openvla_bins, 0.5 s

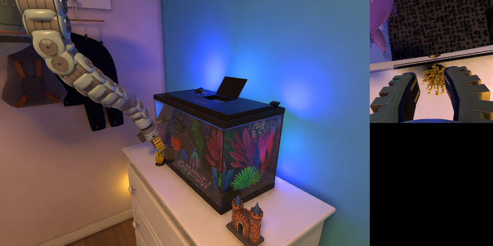R -125 108 1008, 38 78 50, 51 28 -81, 32. Camera 482, -2 -95 -32

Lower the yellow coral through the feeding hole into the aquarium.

128 133 127 136 126 133 175
